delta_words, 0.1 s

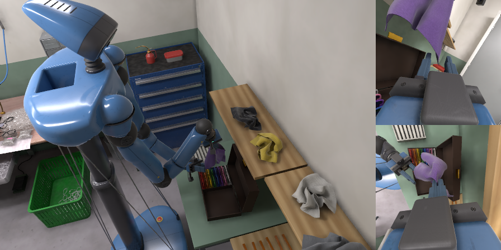R 45 1057 1027, 23 92 32, 93 -31 22, 2. L -12 1223 1022, 70 -40 -59, -71 -32 -62, 36. Base. Camera 1463, -6 66 75, 100 9 0

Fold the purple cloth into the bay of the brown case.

R right 0 tipaway 0 close 2 L up 1 close 36 B500500500
